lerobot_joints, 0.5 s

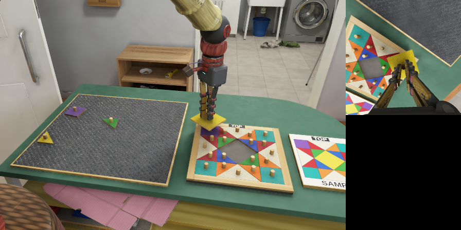R joints 29 40 24 65 0 50 22, 656 -349 936, 0 0 -100, 78 62 1, 10. Torso joints 287. Camera -115 -404 1430, 82 19 -55, 22 -98 -1
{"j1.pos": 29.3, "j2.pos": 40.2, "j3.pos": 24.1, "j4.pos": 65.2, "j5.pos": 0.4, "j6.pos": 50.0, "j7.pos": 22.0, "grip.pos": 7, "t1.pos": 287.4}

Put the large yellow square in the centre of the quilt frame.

{"j1.pos": 39.3, "j2.pos": 39.3, "j3.pos": 25.5, "j4.pos": 67.2, "j5.pos": 0.2, "j6.pos": 48.0, "j7.pos": 19.5, "grip.pos": 6, "t1.pos": 287.4}
